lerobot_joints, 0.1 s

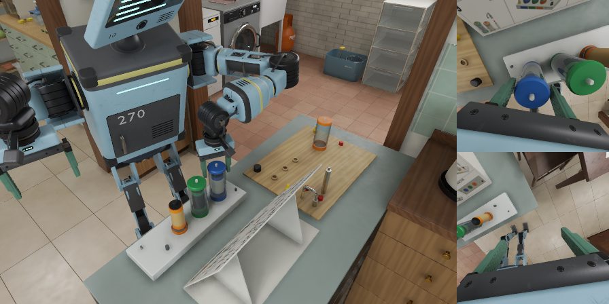R joints 131 65 -83 113 -70 111 -127, 391 -331 1183, 0 0 -100, 0 -100 0, 110. L joints 114 33 -99 121 90 -82 73, 379 107 976, 0 0 -100, -25 -97 0, 68. Torso joints 466. Base. Camera 1023 -263 1650, -65 42 -63, 56 83 -2
{"right_j1.pos": 131.1, "right_j2.pos": 64.7, "right_j3.pos": -83.1, "right_j4.pos": 113.0, "right_j5.pos": -69.6, "right_j6.pos": 110.6, "right_j7.pos": -127.4, "right_grip.pos": 100, "left_j1.pos": 113.7, "left_j2.pos": 33.3, "left_j3.pos": -99.4, "left_j4.pos": 120.9, "left_j5.pos": 90.3, "left_j6.pos": -82.0, "left_j7.pos": 72.7, "left_grip.pos": 62, "t1.pos": 466.3, "forward.pos": 0.0, "left.pos": 0.0, "turn_left.pos": 0.0}

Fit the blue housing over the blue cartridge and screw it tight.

{"right_j1.pos": 131.2, "right_j2.pos": 64.7, "right_j3.pos": -83.0, "right_j4.pos": 113.1, "right_j5.pos": -69.6, "right_j6.pos": 110.6, "right_j7.pos": -127.4, "right_grip.pos": 100, "left_j1.pos": 114.2, "left_j2.pos": 33.2, "left_j3.pos": -99.9, "left_j4.pos": 120.8, "left_j5.pos": 90.7, "left_j6.pos": -81.7, "left_j7.pos": 99.2, "left_grip.pos": 62, "t1.pos": 466.0, "forward.pos": -0.2, "left.pos": 0.1, "turn_left.pos": 0.0}
